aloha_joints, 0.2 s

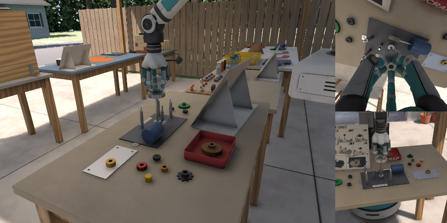R joints -11 49 81 0 51 -57, 679 119 174, 0 0 -100, 38 93 0, 20, tips 0 -18 147, 17 -5 146, 11 15 147, -10 14 147, -17 -6 147. Torso joints 832. Camera 44 775 438, 61 -70 -37, -76 -65 -3
[-0.188, 0.848, 1.408, -0.001, 0.884, -0.993, 0.13, 0.000, -0.018, 0.147, 0.017, -0.005, 0.146, 0.011, 0.015, 0.147, -0.010, 0.014, 0.147, -0.017, -0.006, 0.147, 0.832]

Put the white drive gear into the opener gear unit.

[-0.188, 0.855, 1.407, -0.001, 0.877, -0.993, 0.04, 0.000, -0.005, 0.140, 0.000, -0.001, 0.136, -0.001, -0.002, 0.136, 0.000, -0.001, 0.136, 0.002, 0.002, 0.135, 0.832]
